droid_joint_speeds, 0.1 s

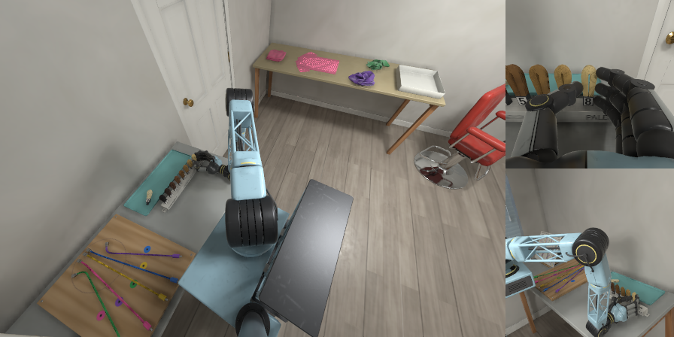R joints 55 81 7 112 -60 -92 77, 634 -294 54, 99 11 2, 11 -99 -4, 20, tips 0 -24 175, 30 19 178, 0 20 178, -30 19 178. Torso joints 698. Base. Camera -25 141 968, 28 -50 -82, -87 -49 0

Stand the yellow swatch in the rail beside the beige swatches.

[0.00, -0.02, 0.00, 0.02, 0.00, 0.00, 0.00, 0.96, 0.000, -0.019, 0.008, 0.000, 0.017, 0.005, 0.000, 0.000, 0.000, 0.000, 0.000, 0.000, -0.001, 0.000, 0.000, 0.00]
